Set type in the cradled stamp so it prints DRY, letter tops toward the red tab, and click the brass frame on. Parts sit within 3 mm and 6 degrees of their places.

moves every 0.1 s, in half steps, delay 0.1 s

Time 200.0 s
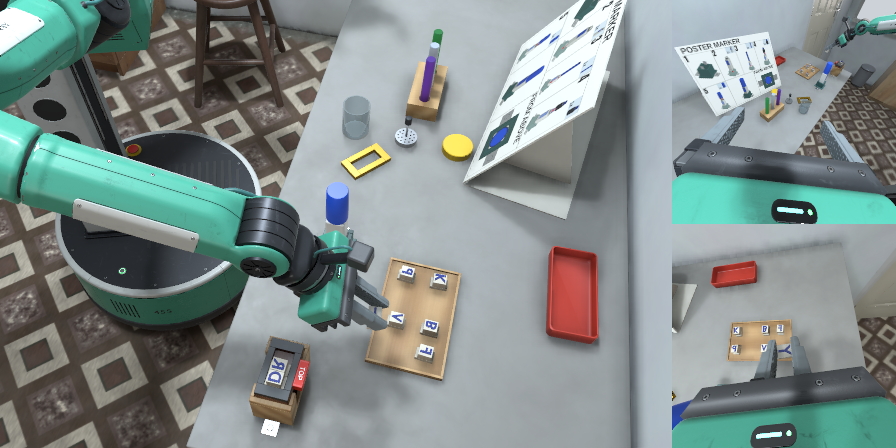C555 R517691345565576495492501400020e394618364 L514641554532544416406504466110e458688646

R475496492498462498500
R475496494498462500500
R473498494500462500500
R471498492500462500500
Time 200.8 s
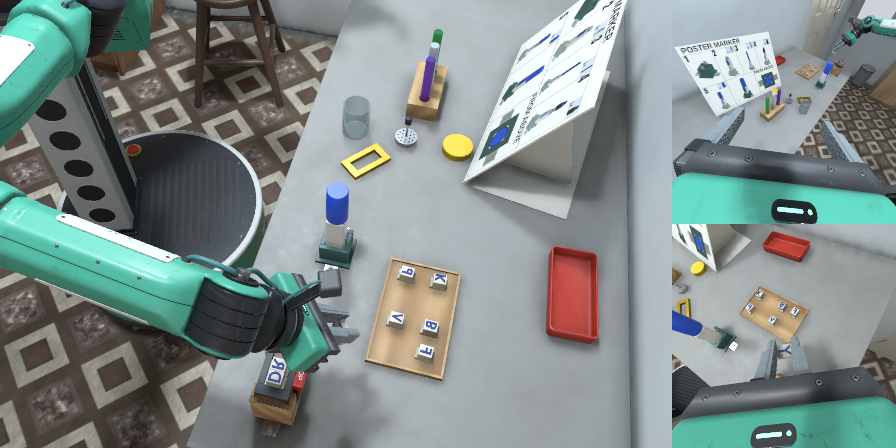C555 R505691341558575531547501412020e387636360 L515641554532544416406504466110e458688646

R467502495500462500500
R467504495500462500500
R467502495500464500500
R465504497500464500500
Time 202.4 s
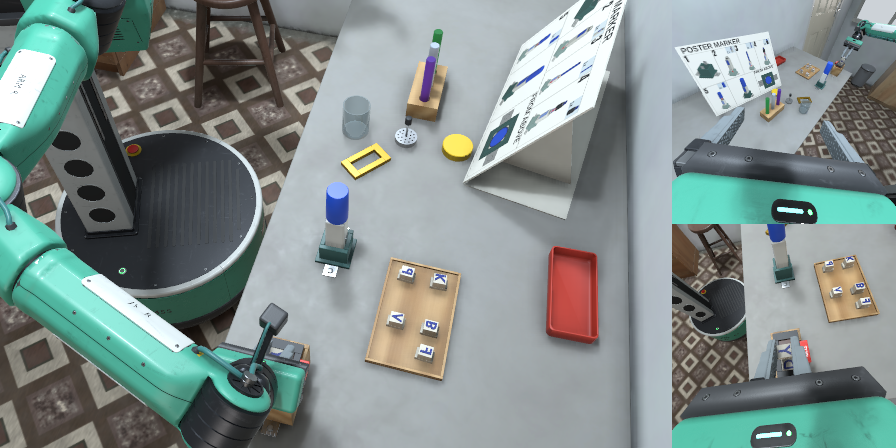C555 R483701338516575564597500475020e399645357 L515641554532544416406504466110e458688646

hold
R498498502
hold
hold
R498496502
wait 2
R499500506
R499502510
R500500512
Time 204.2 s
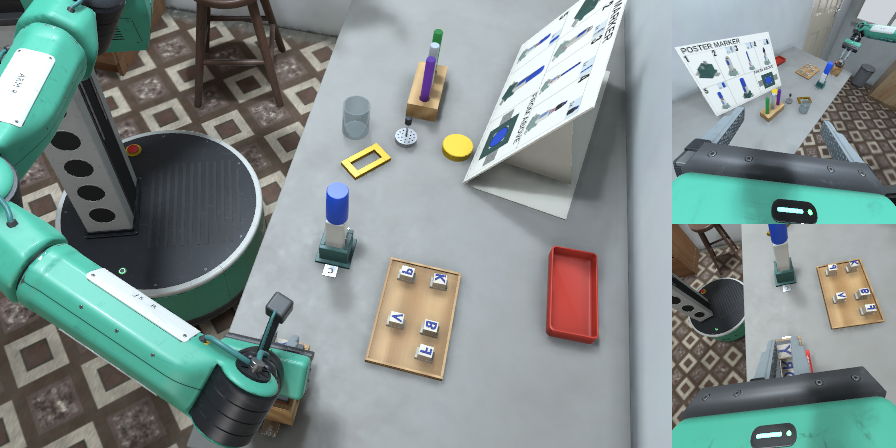C555 R484703342515575564597500477020e399645357 L515641554532544416406504466110e458688646

R498508502
R498508500
R498508498
R498508498
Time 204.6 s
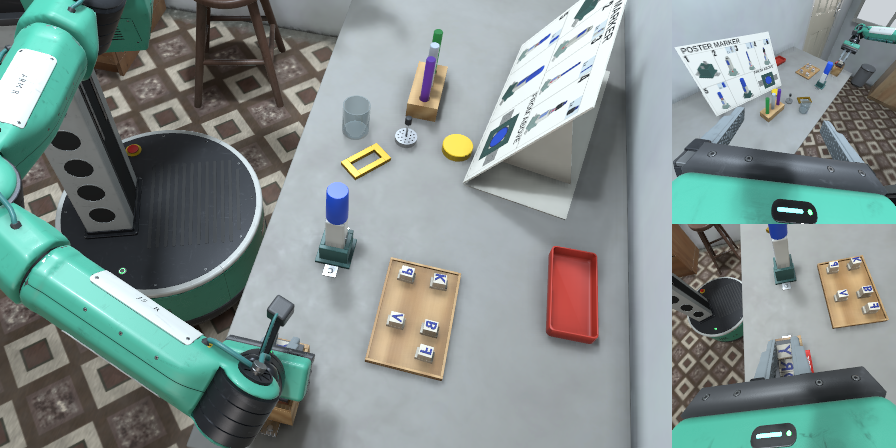C555 R484706342515575564597500477020e399645357 L515641554532544416406504466110e458688646

R496508501
R496508503
R498510502
R498510502
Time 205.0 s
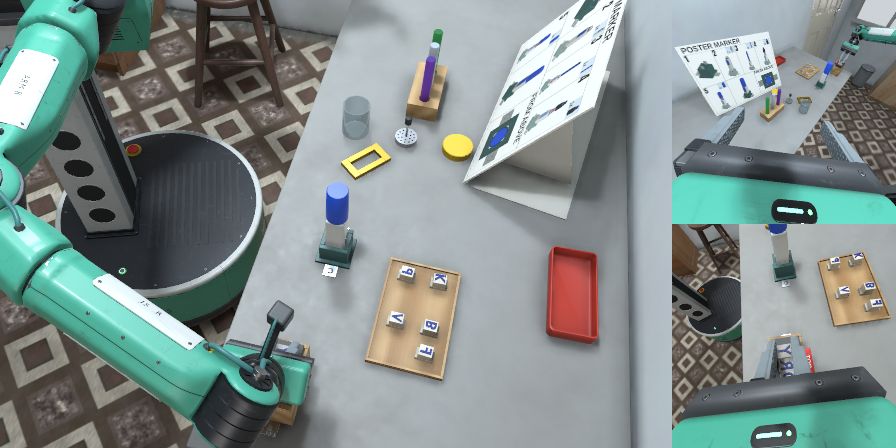C555 R484708342515575564597500477020e400645357 L515641554532544416406504466110e458688646

R498508500
hold
hold
hold
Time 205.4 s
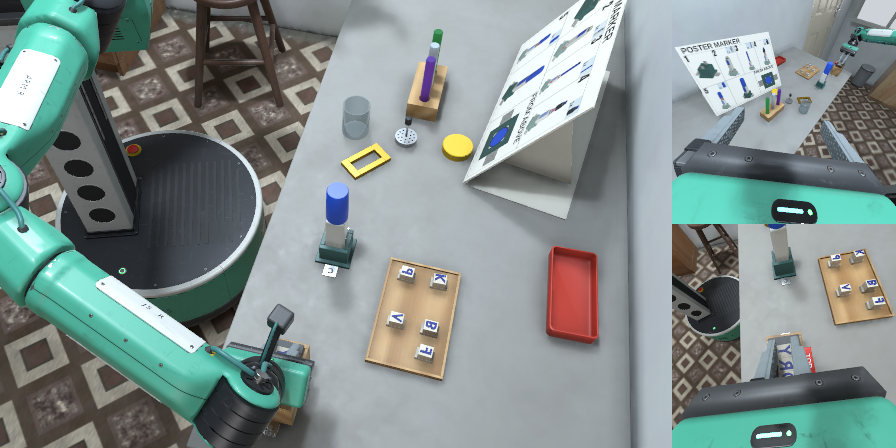C555 R484710342516575564597500477020e400646357 L515641554532544416406504466110e458688646

R498498502498500500516
hold
R498496502500500500500
hold
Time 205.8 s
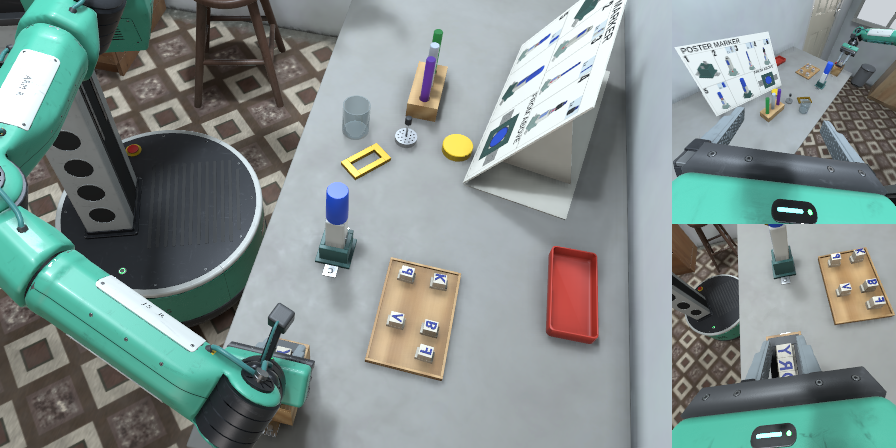C555 R484710342515575564597500477036e400646357 L515641554532544416406504466110e458688646

hold
hold
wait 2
R499478504500500500528
R501456510500502500500
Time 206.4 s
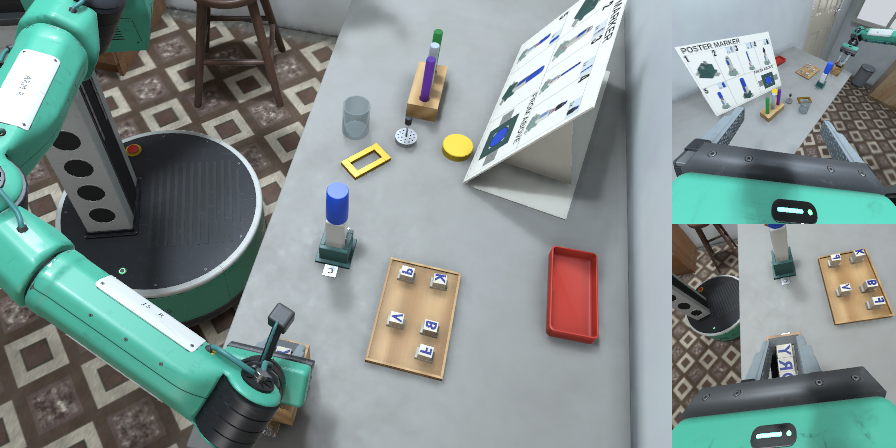C555 R484709342515575564597500477036e400646357 L515641554532544416406504466110e458688646

R509440531500506500500e480498501
R516432554502510500500
R525436573502514500500
R529446587502518500500
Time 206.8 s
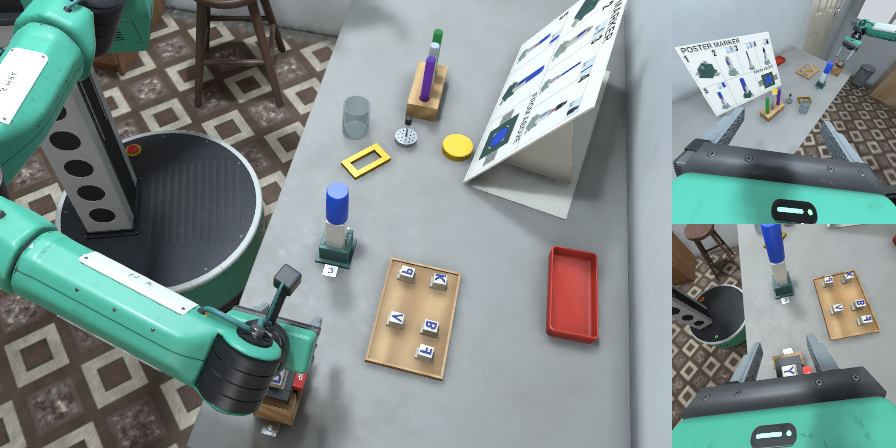C555 R487696350519575563596500471064e395644358 L515641554532544416406504466110e458688646

R530458595504520497500
R530464597504520497500
R531470599504520499500
R531476601504520499500
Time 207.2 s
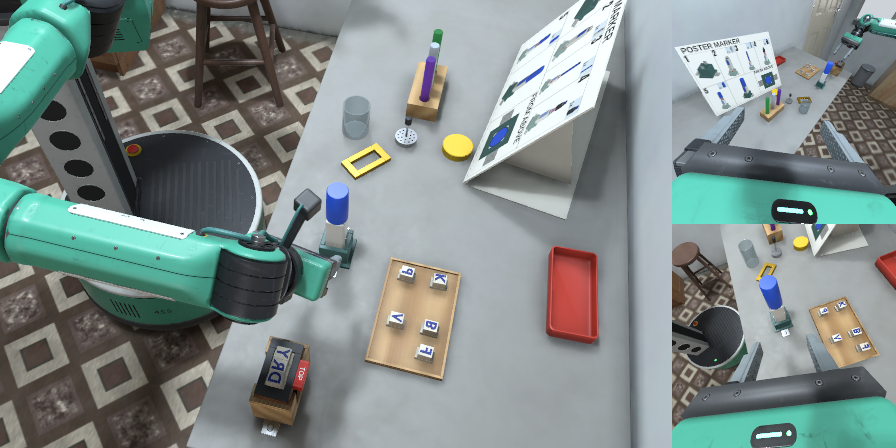C555 R495688371529574561591500458064e388640359 L515641554532544416406504466110e458688646

R529480601502522498500
R527484603502522498500
R527490603504520497500e510500499
R527494603504520497500e520502497
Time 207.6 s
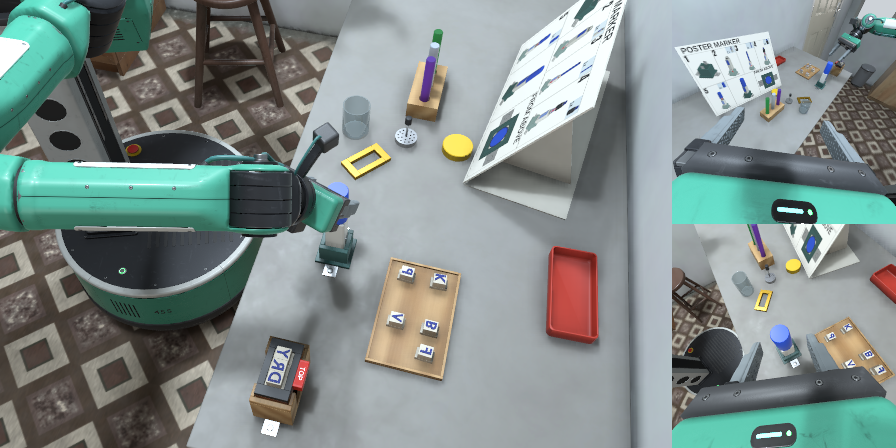C555 R502684393539573556583500444064e387638360 L515641554532544416406504466110e458688646

R527500603504522497500e524500496
R525506603502522498500
R523514602502520498500
R521522600502520498500
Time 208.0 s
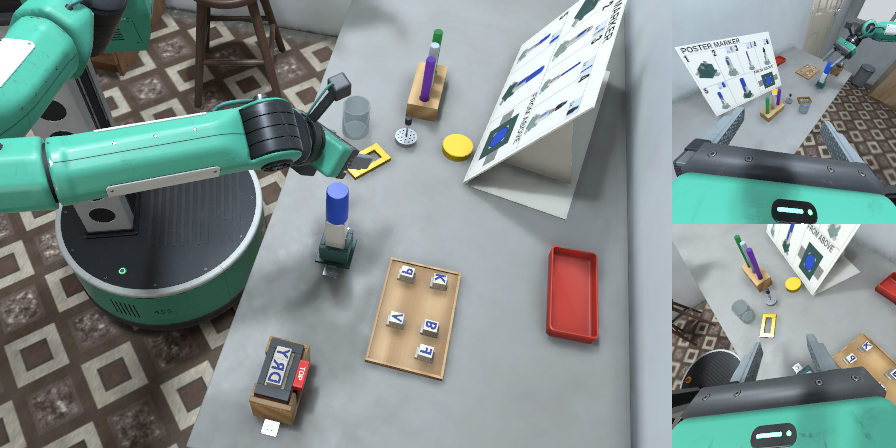C555 R508685415549571550572499431064e391637359 L515641554532544416406504466110e458688646

R520536594502520500500
R517550588502518500500
R513564575504516497500
R509578559502512498500
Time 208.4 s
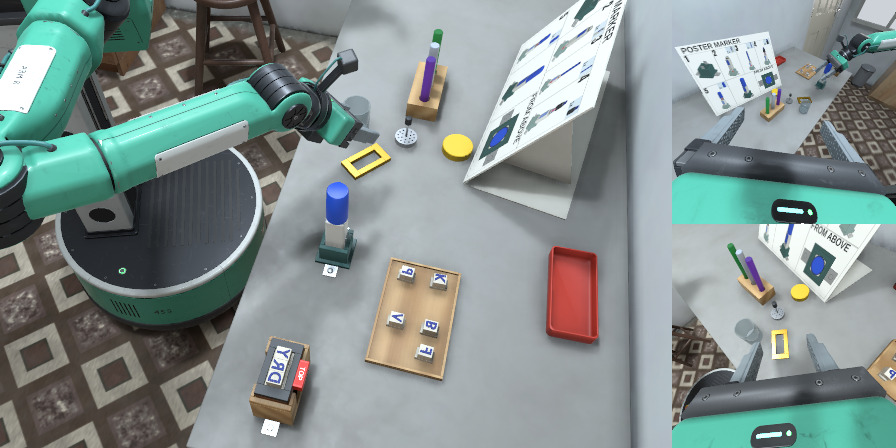C555 R513695435556570544562500422064e405641358 L515641554532544416406504466110e458688646

R504588538500508498500
R501588520
R499572508500502500500
R498550502
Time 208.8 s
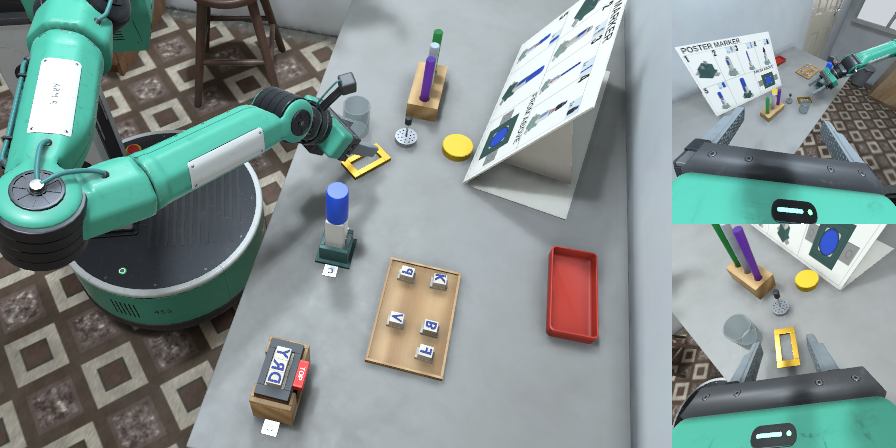C555 R514713442559569542558500419064e415651358 L515641554532544416406504466110e458688646

R498524500
R496508501
hold
hold
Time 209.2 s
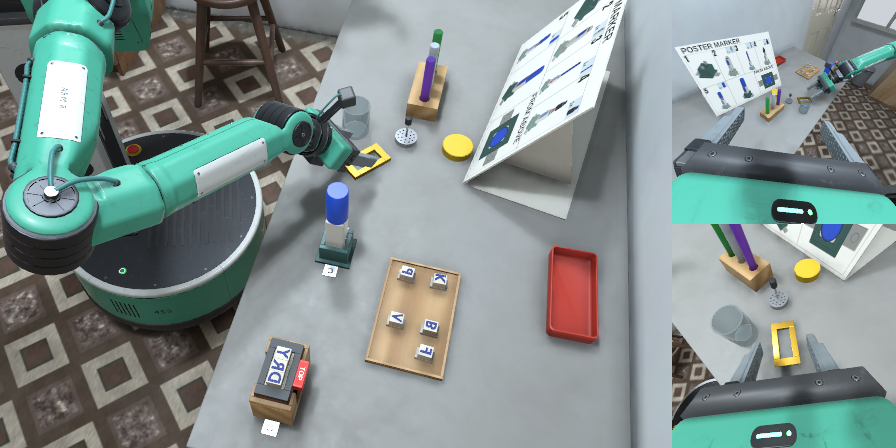C555 R514719443559570541558500418064e417654358 L515641554532544416406504466110e458688646

R507510507
R514524514
R517534518502500500500
R516536516
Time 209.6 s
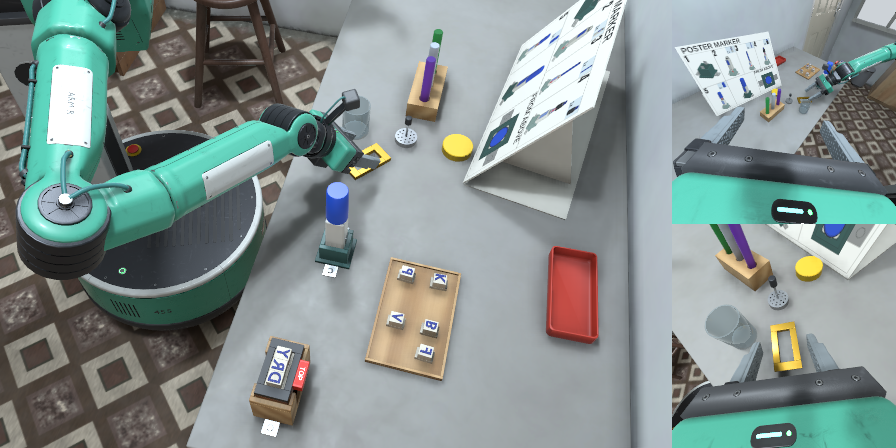C555 R516723444559570541558500418064e420658358 L515641554532544416406504466110e458688646

R512534512
R505526507
R501514504
hold
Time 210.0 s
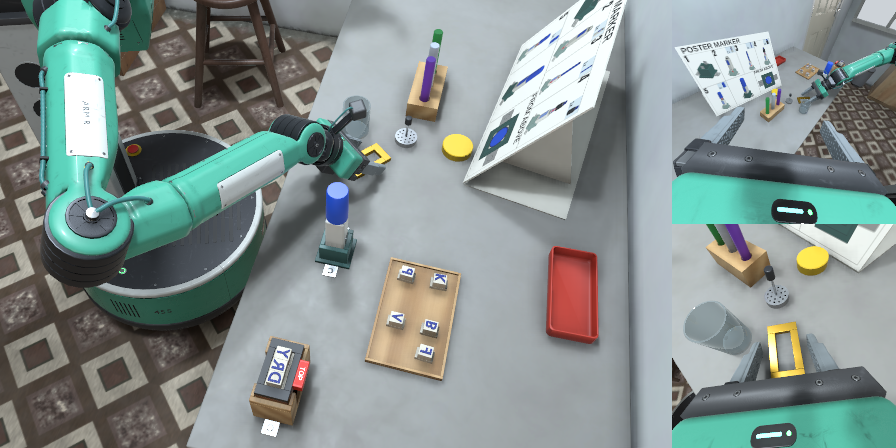C555 R519730447559569542558501418064e424665359 L515641554532544416406504466110e458688646

hold
hold
R498498500500500500468
hold
hold
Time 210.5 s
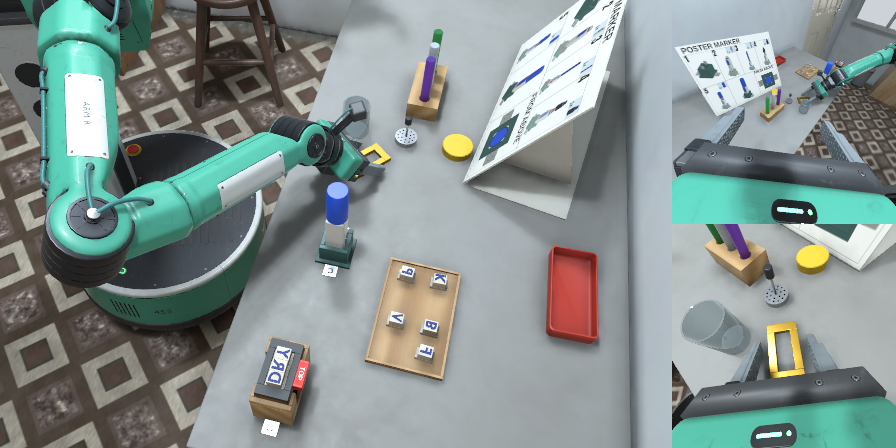C555 R519730447559569542558501418051e424665359 L515641554532544416406504466110e458688646

hold
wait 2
R498486500
R498466500
R500442498500502500500
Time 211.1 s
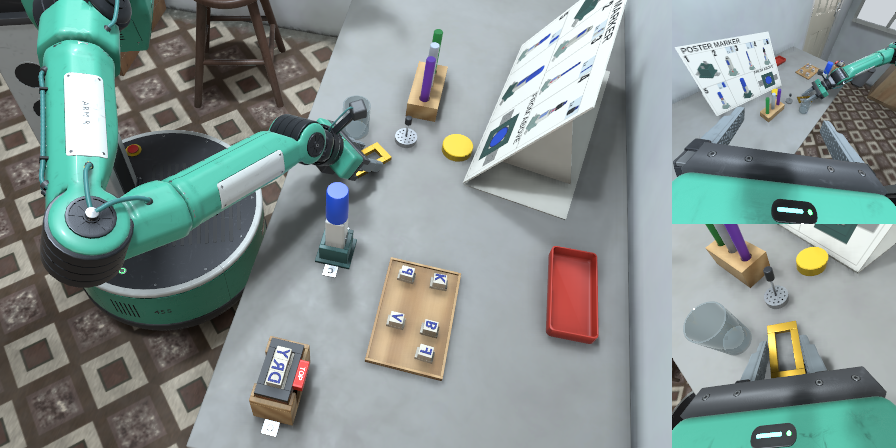C555 R519728446559569542558500418045e424665359 L515641554532544416406504466110e458688646

R501420492500506500500
R505408479498512500500
R510408460498520500500
R514418447500528500500
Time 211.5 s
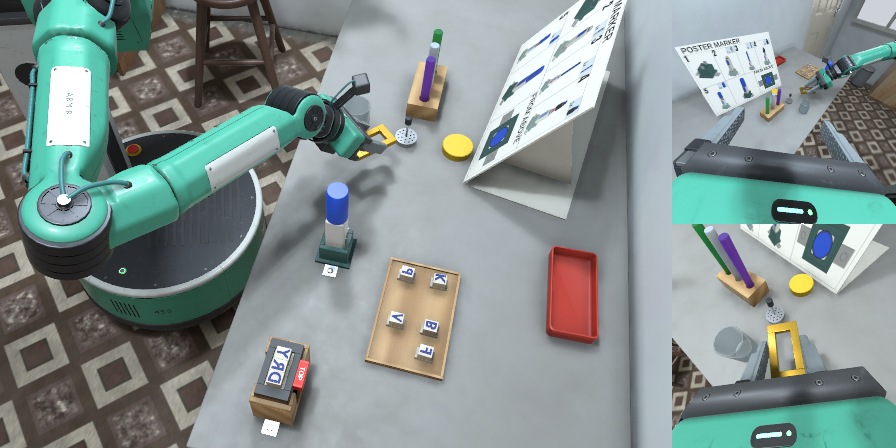C555 R520711443561570537552500414045e421658358 L515641554532544416406504466110e458688646

R517434437500534500500
R516450433500536500500
R514462431500536498500
R510470434500536498500
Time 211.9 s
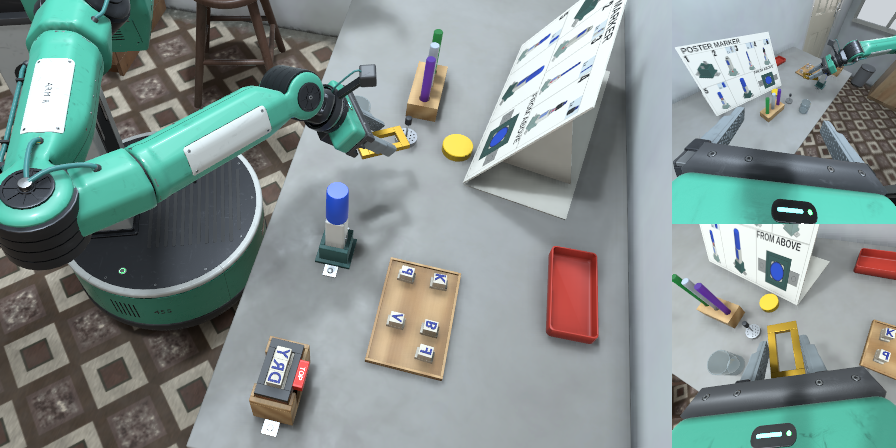C555 R524697428569570521528501404045e415651358 L515641554532544416406504466110e458688646

R506474434498538500500e490496498
R505478435498538500500e494502499
R503482435500536500500e494502499
R498486434500536500500e494498501
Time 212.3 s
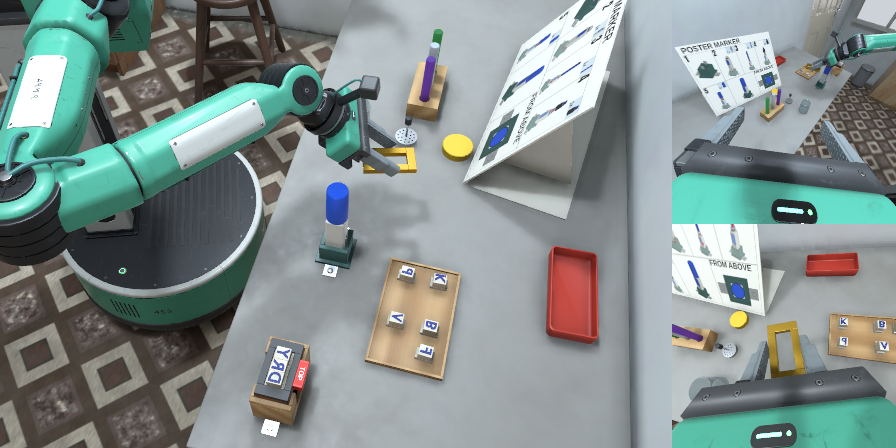C555 R526692413572569501501500400045e412648357 L515641554532544416406504466110e458688646

R496486434498538500500e498496500
R493490438498538500500
R491490439500536500500
R489492439500536500500
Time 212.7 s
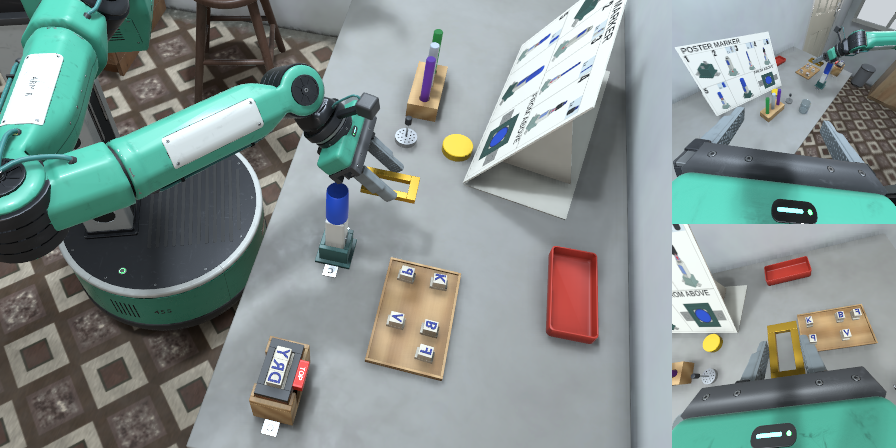C555 R525690399569569481473501404045e410647357 L515641554532544416406504466110e458688646

R485492440498536500500
R483494440498538500500
R481496440500538500500
R479496442500536500500
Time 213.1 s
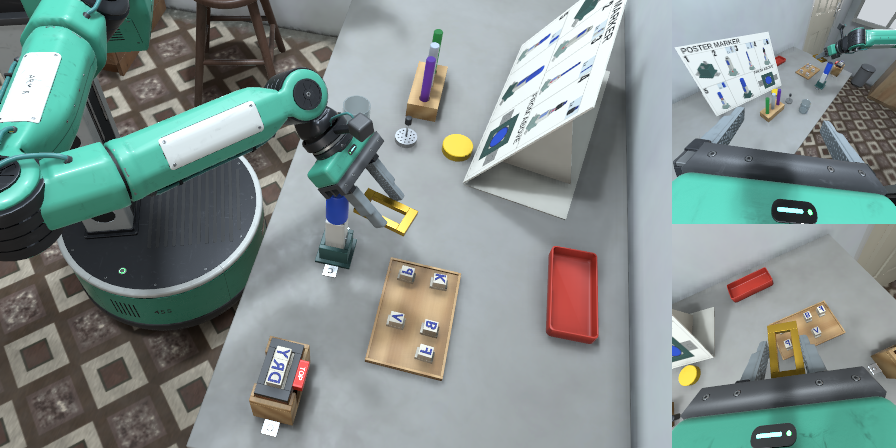C555 R522689385561569462447501415045e409646357 L515641554532544416406504466110e458688646

R475498443498536500500
R472500446498536500500
R470500446500538502500
R468500446500538502500
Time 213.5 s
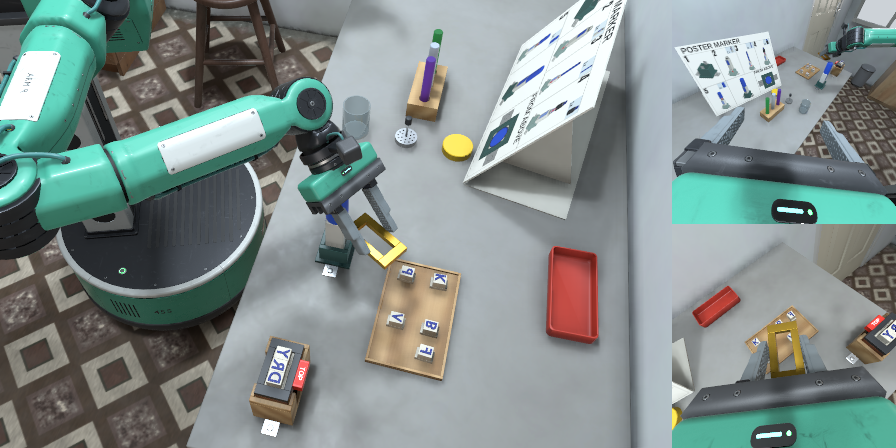C555 R517690372548569447426501433045e408645357 L515641554532544416406504466110e458688646

R466502446498536500500
R462502447498536500500
R458502450500538500500
R458504450500538500500
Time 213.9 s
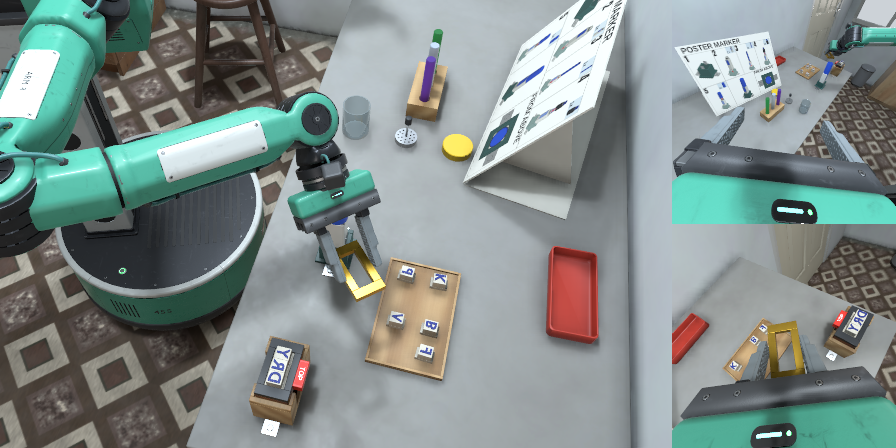C555 R509691360531570436410500457045e407644358 L515641554532544416406504466110e458688646

R457506452498536500500
R453506452498536502500
R451508455500536502500
R449510455500538500500
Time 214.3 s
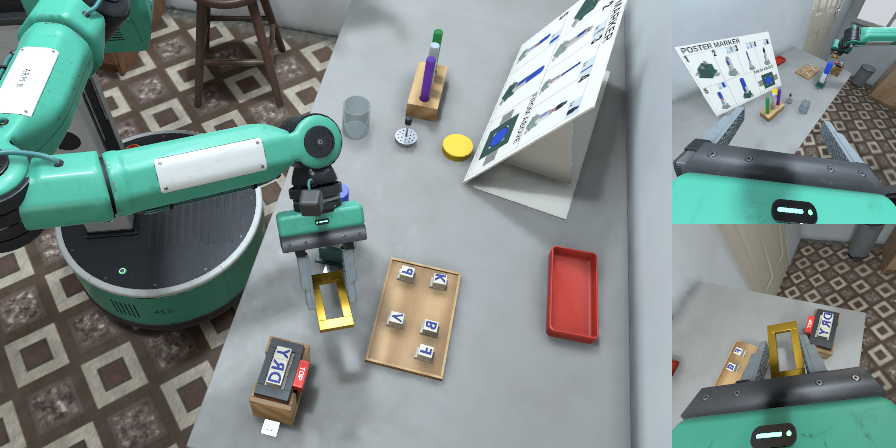C555 R500693349512570429401500483045e405642358 L515641554532544416406504466110e458688646

R447512455500538500500e492500499
R445514458500536500500e490500499
R446518462500534500500
R453524469500528500500
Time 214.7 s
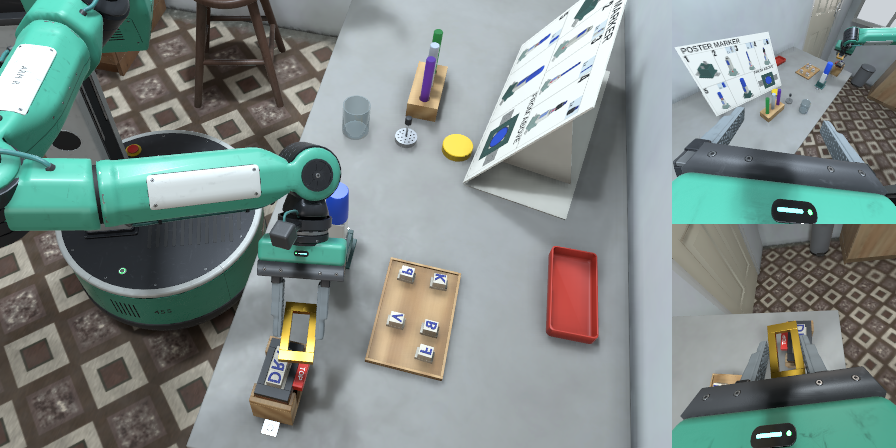C555 R488696339492570429401500511045e403641358 L515641554532544416406504466110e458688646

R467528479500520500500
R482522490500510500500
R492510499500504500500
hold
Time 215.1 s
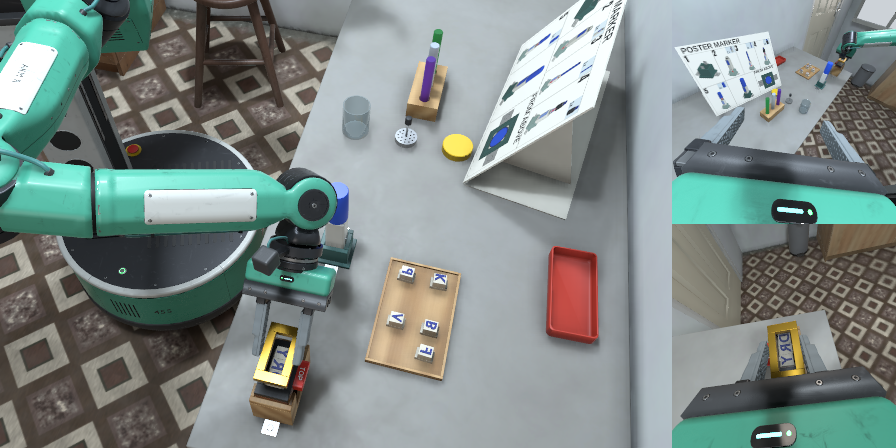C555 R482702335483570430403500524045e402640358 L515641554532544416406504466110e458688646

R498496502
hold
R498500500
R498504498498500500500
R497506496
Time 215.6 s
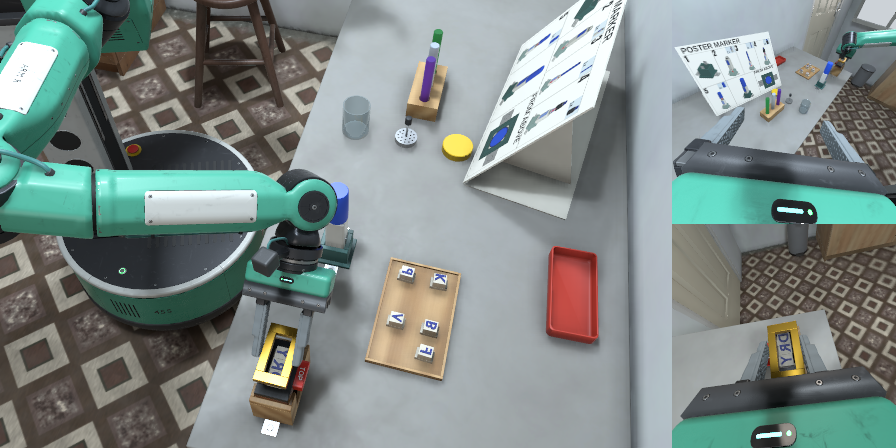C555 R482702335483570430403500524045e402640358 L515641554532544416406504466110e458688646

R497506496
R497506496
R497506496
R498506498
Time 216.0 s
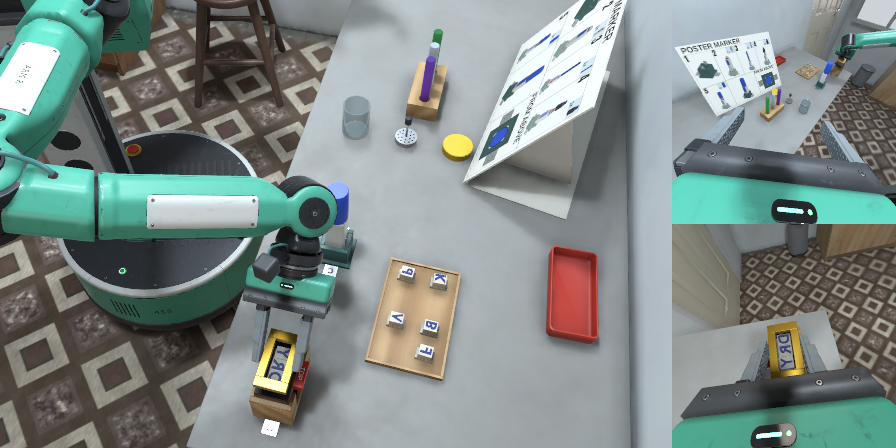C555 R482704333483569430403500524045e403640358 L515641554532544416406504466110e458688646

R498508500
R498508500
R498508502
R498508502
